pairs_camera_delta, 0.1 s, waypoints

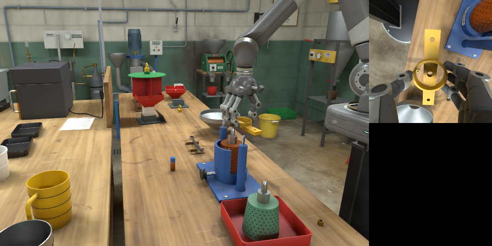R 225 -15 1154, -1 95 31, -89 13 -44, 79, tips 0 -53 176, 30 39 178, 0 49 178, -30 38 178. Camera 486, 0 -95 -30

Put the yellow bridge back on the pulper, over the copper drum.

position x=-20 y=-48 z=-78 rotation rx=-0.3 ry=-0.2 rz=-0.5 grip=-15 thumb thumb_x=+0 thumb_y=+16 thumb_z=-2 index index_x=+0 index_y=-10 index_z=-2 middle middle_x=+0 middle_y=-9 middle_z=-1 ring ring_x=+0 ring_y=-8 ring_z=-2
